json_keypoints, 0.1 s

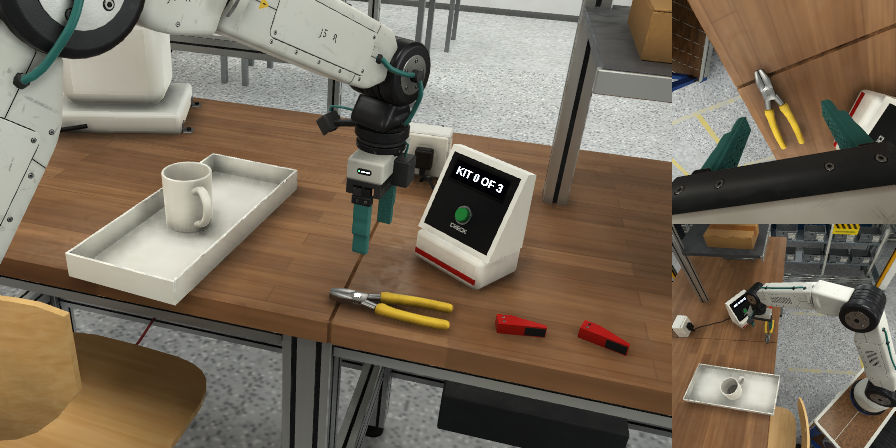R 849 164 109, 0 1 -100, 80 61 0, 86. Camera 383 -511 551, 45 76 -47, 87 -49 5
{"arm": {"points": [849.0, 162.9, 229.4, 806.6, 131.6, 109.4, 890.5, 195.6, 109.4]}}

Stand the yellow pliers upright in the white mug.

{"arm": {"points": [869.7, 124.1, 207.8, 830.2, 89.3, 87.7, 909.2, 159.3, 87.9]}}
